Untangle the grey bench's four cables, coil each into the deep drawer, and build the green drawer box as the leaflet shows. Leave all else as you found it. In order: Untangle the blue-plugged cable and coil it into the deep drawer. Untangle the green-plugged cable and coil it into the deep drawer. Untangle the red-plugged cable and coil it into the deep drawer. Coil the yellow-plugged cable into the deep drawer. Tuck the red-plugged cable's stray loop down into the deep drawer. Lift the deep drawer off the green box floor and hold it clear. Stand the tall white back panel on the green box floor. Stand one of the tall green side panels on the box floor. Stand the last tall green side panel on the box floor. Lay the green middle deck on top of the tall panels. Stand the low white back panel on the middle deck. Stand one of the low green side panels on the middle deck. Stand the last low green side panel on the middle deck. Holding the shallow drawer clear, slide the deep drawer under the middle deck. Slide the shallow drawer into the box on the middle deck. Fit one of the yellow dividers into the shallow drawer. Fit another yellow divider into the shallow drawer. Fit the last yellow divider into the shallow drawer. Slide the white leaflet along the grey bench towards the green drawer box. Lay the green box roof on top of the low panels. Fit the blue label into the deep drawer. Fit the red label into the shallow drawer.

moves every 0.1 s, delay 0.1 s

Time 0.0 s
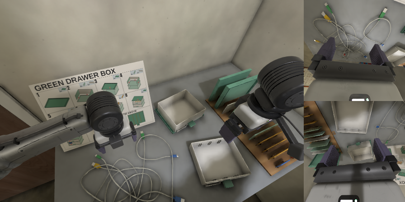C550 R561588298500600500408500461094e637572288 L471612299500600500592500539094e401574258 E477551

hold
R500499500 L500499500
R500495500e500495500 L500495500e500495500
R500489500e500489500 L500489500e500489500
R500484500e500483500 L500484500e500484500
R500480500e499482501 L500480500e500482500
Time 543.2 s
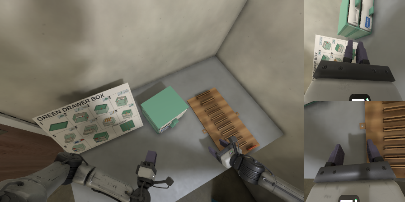C566 R581685270465573559586500551062e633598194 L498670262525526593519593469012e410655246 E517566

R552500488499502500500
R552500488499502499500
R552500489500502499500
R552501488500503500500
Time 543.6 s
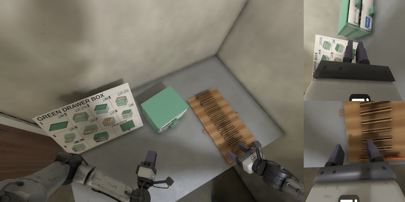C566 R604685265467573559587500549062e636588189 L498670262525526593519593469012e410655246 E517566

R551501487499503500500
R552500488499502499500e502489499
R548503493499502499500e501495505
R541511500e499506511
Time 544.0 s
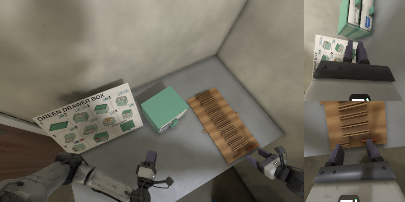C566 R627685259469574560589500546062e637583186 L498671262525526593519593469012e410655246 E517566

R527517505e497513514
R509517509500501499500e497514515
R499513509
R498507505
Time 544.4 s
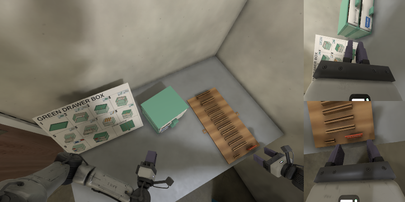C566 R636691262470574560590500544062e636587192 L498671262524526593519593469012e410655246 E517566

hold
hold
hold
hold
R498504503500500500496
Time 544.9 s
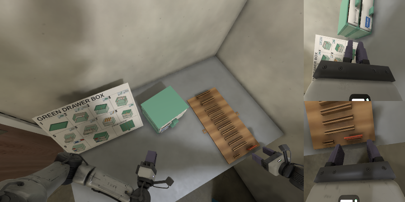C566 R637694261471575560590499544062e638590192 L500672260524526593519593469012e412657244 E517566

R497507506
R496509507500500501500
R497509506
R497508506
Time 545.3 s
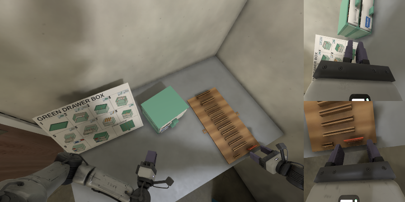C566 R636696263470574560590500544062e637592195 L500672260524526593519593469012e412657244 E517566

R498506505
R498504503
hold
hold
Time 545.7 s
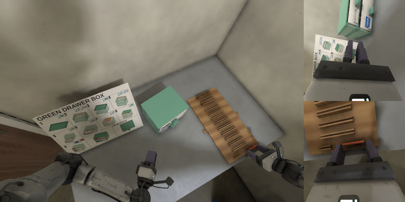C566 R634698266470574560590500544058e634594198 L498670262524526593519593469012e410655246 E517566

R501499500500501500496
hold
hold
hold
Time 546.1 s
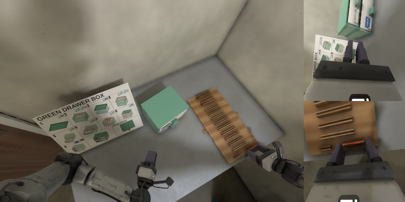C566 R635699265470574560590500544055e636595197 L500672260524526593519593469012e412657244 E517566

R500500500500499500496
hold
R500500500500500500496
hold
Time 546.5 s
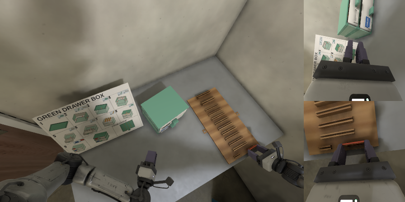C566 R635699265470574560590500544050e636595197 L500672260524526593519593469012e412657244 E517566

R500500500500500500496
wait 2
R500490500
R498479500
R493475501
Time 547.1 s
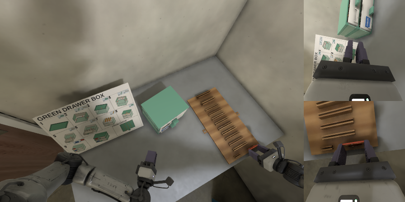C566 R635696265470574560590500544049e636594196 L500672260524526593519593469012e412657244 E517566

R485477501
R471483503500499500500
R459488505501498501500
R452490505501497501500
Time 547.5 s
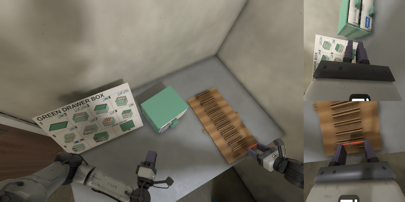C566 R626687267470574560589500545049e638586192 L500672260524526593519593469012e412657244 E517566

R450490505
R449489506501498501500
R449490506501497501500
R449490505501497501500
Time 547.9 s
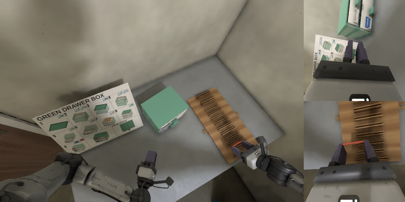C566 R604683269467573560588500548049e638586191 L500672260524526593519593469012e412657244 E517566

R449489506501498501500e497512505
R449489505501498501500
R449490505501498501500
R450490506501498501500
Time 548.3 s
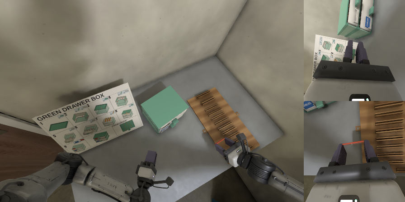C566 R580677272465572560586501551049e635590195 L498670262524526593519593469012e410655246 E517566

R449490506501497501500
R449489505
R449489505501498500500
R450490505501498501500
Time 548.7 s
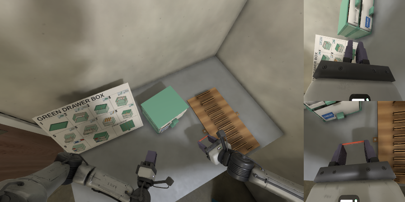C566 R557672275462571559585501553049e632597203 L498670262524526593519593469012e410655246 E517566

R453490505501498501500
R460492504501498500500
R466494505501498500500
R467496509501498500500
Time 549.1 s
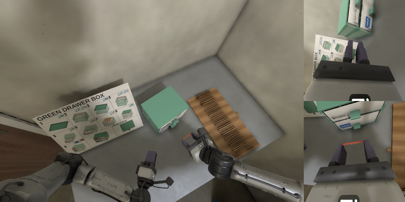C566 R538668277460570559583500556049e626605215 L498670262524526593519593469012e410655246 E517566

R465498514502499499500
R469501518503500497500
R476504519503500497500
R484505517502500497500
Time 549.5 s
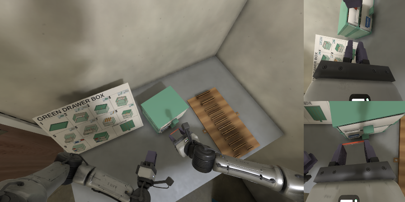C566 R524668283461569561582496557049e617612227 L498670262524526593519593469012e410655246 E517566

R489505514501499497500
R494503509501500498500
hold
hold
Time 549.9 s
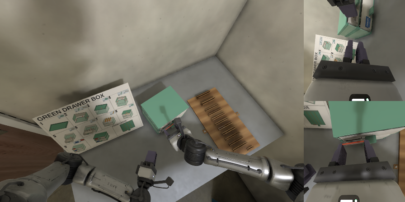C566 R520670289464569562582492557049e611615234 L498670262524526593519593469012e410655246 E517566

hold
hold
R498500503503499500500
R496500505505499499500
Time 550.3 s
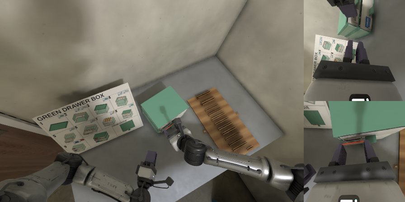C566 R520670289463569563582492557049e611615233 L498670262524526593519593469012e410655246 E517566

R495500506506499499500
R495500507506499499500
R496502506505500499500
R496503504
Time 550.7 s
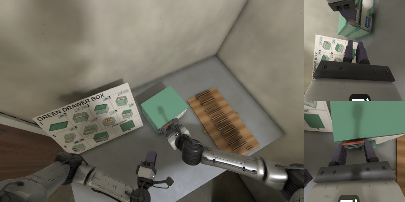C566 R518670291464564568581486557049e609617234 L498670262524526593519593469012e410655246 E517566

R498505502
R499507501
R498505499
R496502497
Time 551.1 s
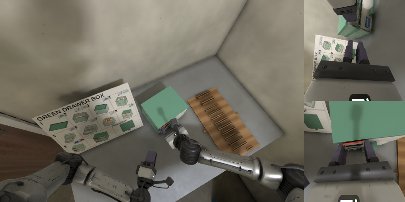C566 R517672292464563569581485557049e608619234 L498670262524526593519593469012e410655246 E517566

hold
hold
hold
R500500500499500500500
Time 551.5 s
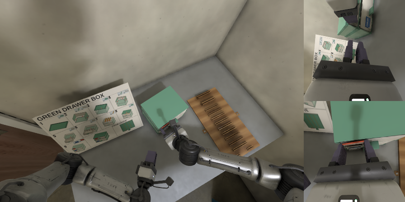C566 R516672291464563569581485556049e607620233 L498670262524526593519593469012e410655246 E517566

R500501501498500501500
R500502501496500502500
R500502500495500503500
R501502501495500504500
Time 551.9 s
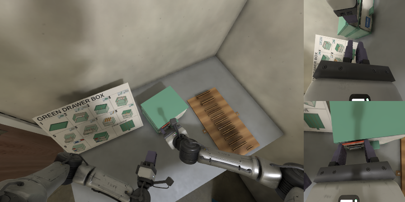C566 R516673292463565566581489557049e607619234 L498670262525526593519593469012e410655246 E517566

R501503501496500504500
R501502501496500503500
hold
hold
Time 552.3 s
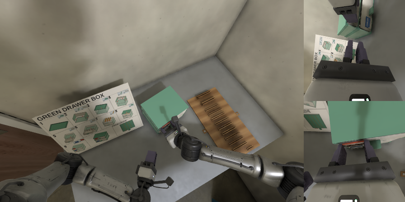C566 R517674292459567562582497557049e608618235 L498670262524526593519593469012e410655246 E517566

hold
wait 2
R500502500498500500500
R501504500497500500500
R501504500497500501500
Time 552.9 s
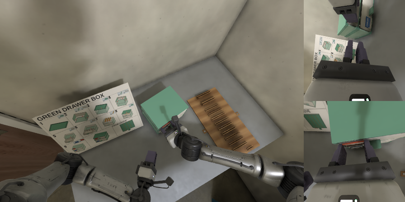C566 R517674292459568561582497557049e608617235 L498670262524526593519593469012e410655246 E517566

R501503500497500501500
hold
R500501501499500500500
hold
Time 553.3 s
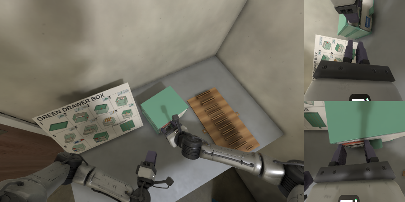C566 R517675292458570559582500558049e608616236 L498670262524526593519593469012e410655246 E517566

R500500500
hold
hold
R500500500500500500510 L499499495500500500540
R501499500500500500504 L497497490500500500540
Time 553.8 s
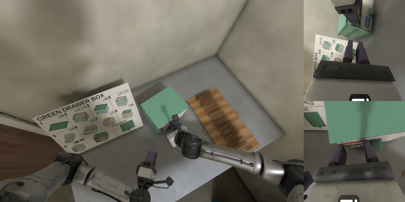C566 R517675292458570558582501558049e608616236 L498670261524526593519593469012e410655246 E517566

R502496496 L497497489500500500540
R504491492 L498497491500500500540
R508486488 L499498495500500500540
R511482484500500500517 L500500498500500500539
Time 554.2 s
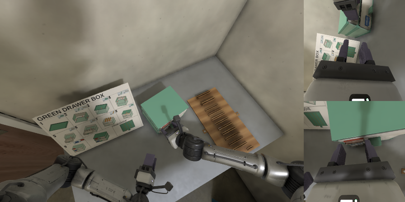C566 R519673290459570558582501558053e610615235 L497669257525526593519593469036e410656243 E517566

R515477482
R520473481
R526470483
R530471485
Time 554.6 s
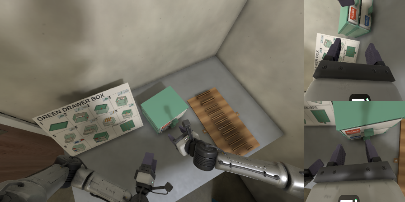C566 R526662282459570558582501558060e618609229 L497669257525526593519593469070e410656243 E517566

R526476489
R518483492
R508491496
hold
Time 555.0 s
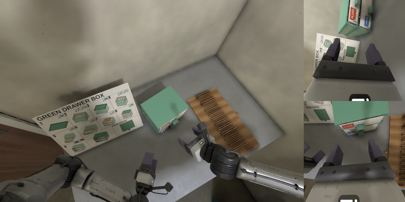C566 R536652277459570558582501558070e627598220 L497669257525526593519593469070e410656243 E517566

hold
hold
hold
hold
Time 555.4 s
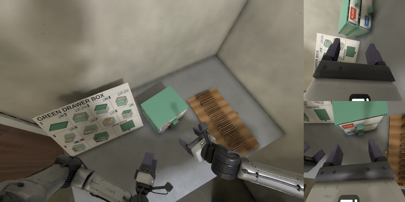C566 R536652277458570558582501558070e628597220 L497669257524526593519593469070e410656243 E517566

hold
hold
hold
hold
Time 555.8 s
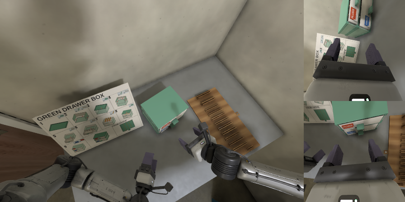C566 R536652277458570558582501558070e628597220 L497669257524526593519593469070e410656243 E517566

done
